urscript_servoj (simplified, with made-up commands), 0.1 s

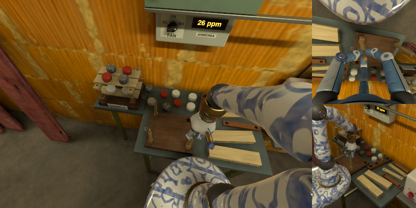R joints -12 -5 5 141 9 46 -69, 288 94 981, -8 8 -99, 19 98 7, 4, tips 0 -10 146, 10 6 146, -8 4 146. Torso joints 543. Base. Head 18 55. Camera 9 173 1556, 55 17 -82, 30 -95 0
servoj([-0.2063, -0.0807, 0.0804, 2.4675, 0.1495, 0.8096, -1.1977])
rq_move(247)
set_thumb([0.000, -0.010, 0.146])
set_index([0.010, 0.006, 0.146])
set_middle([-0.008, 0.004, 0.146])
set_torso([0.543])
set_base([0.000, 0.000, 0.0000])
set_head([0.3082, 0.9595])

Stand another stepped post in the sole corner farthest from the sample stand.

servoj([-0.2065, -0.0683, 0.0806, 2.4737, 0.1510, 0.7913, -1.1997])
rq_move(255)
set_thumb([0.000, -0.002, 0.142])
set_index([0.002, 0.000, 0.141])
set_middle([0.002, -0.002, 0.140])
set_base([0.000, 0.000, 0.0001])
